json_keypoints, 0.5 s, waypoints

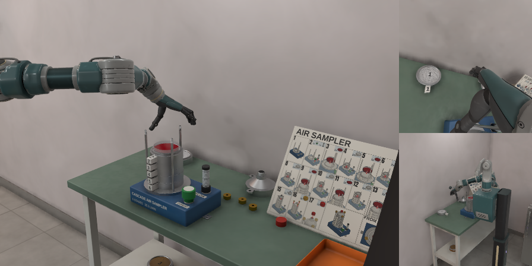R 588 -375 203, 1 0 -100, 86 -52 1, 96, tips 15 -31 112, 21 125 112, 4 125 114, -13 126 109, -29 121 89. Base. Camera -683 -1332 772, 78 51 -35, 55 -84 -1
{"arm": {"points": [586.7, -375.1, 322.6, 538.4, -344.9, 202.1, 637.6, -404.9, 203.1], "thumb": [14.8, -31.2, 112.1], "index": [21.2, 124.6, 111.6], "middle": [3.5, 125.4, 113.5], "ring": [-12.6, 125.5, 109.2], "little": [-29.3, 120.6, 88.7]}, "base": [0.0, 0.0, 0.000]}

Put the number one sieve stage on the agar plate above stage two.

{"arm": {"points": [709.5, -302.8, 183.0, 660.1, -275.9, 62.2, 762.4, -330.6, 63.9], "thumb": [15.0, -31.5, 112.0], "index": [21.4, 124.4, 112.3], "middle": [3.6, 125.4, 113.5], "ring": [-12.7, 125.6, 109.1], "little": [-29.2, 120.9, 88.7]}, "base": [0.0, 0.1, 0.000]}
